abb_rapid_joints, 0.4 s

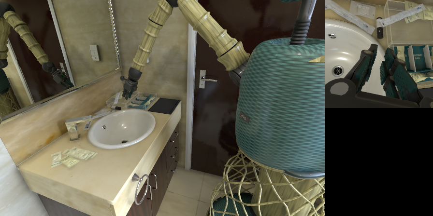R joints 144 20 -25 110 -105 -13 -63, 689 -658 159, 34 -45 -83, -73 -68 7, 18. Torso joints 635. Base. Camera 633 553 634, -15 -88 -45, -98 18 -4
MoveAbsJ [143.7,20.4,-24.7,109.8,-105.3,-12.6,-63.4], vmax, fine, tool0;
g_MoveTo 18.0;
Set_torso [635.3];
Set_base [0.0,0.0,0.0];

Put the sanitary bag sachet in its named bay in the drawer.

MoveAbsJ [141.9,11.9,-18.0,111.0,-93.8,-14.0,-64.3], vmax, fine, tool0;
